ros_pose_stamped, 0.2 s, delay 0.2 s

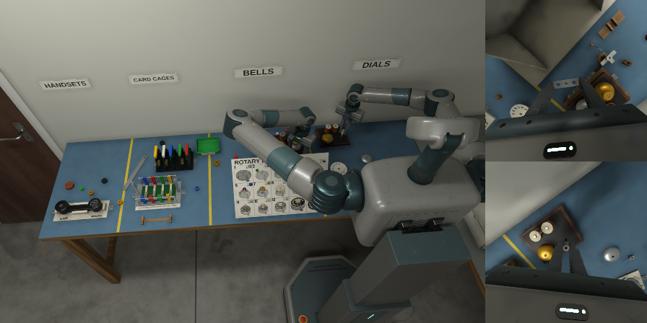R 679 -58 80, -2 1 -100, -65 -76 1, 15. L 513 225 108, -9 8 -99, 62 79 0, 65. Base. Camera -422 523 1421, 58 -3 -81, -7 -100 -2
right_pose: {position: {x: 0.6787, y: -0.0578, z: 0.0803}, orientation: {x: -0.939, y: 0.345, z: 0.011, w: 0.001}}
right_gripper: {position: 0.0147}
left_pose: {position: {x: 0.5126, y: 0.2252, z: 0.1080}, orientation: {x: -0.325, y: -0.944, z: -0.021, w: 0.057}}
left_gripper: {position: 0.0649}
base: {forward: 0.0000, left: 0.0000, turn_left: 0.000}

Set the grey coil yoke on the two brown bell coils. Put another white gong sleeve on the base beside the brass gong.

right_pose: {position: {x: 0.6780, y: -0.0570, z: 0.0770}, orientation: {x: -0.939, y: 0.345, z: 0.002, w: 0.001}}
right_gripper: {position: 0.0000}
left_pose: {position: {x: 0.5127, y: 0.2251, z: 0.1081}, orientation: {x: -0.325, y: -0.944, z: -0.021, w: 0.057}}
left_gripper: {position: 0.0549}
